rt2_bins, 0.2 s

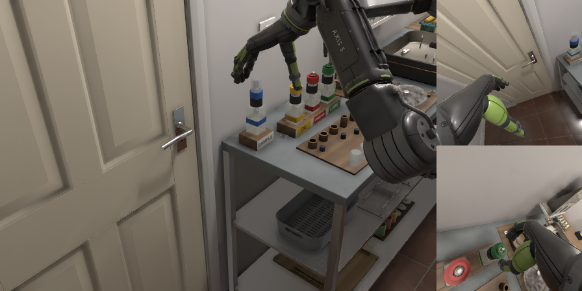R 572 -387 205, 0 1 -100, 48 -88 -1, 52, tips 15 14 124, 24 80 125, 7 80 125, -10 40 66, -21 39 59. L 463 338 442, 0 0 -100, -100 0 0, 96, tips 15 12 123, 21 -106 124, 4 -106 125, -13 -107 122, -28 -104 102. Base. Camera 104 1101 831, 45 -71 -54, -85 -52 -4

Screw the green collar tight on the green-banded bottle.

0 123 124 128 128 128 126 118 128 128 128 128 128 128 128 128 128 128 128 128 128 128 128 128 128 128 128 128 128 0 128 128 128 128 128 128 128 128 128 128 128 128 128 128 128 129 128 129
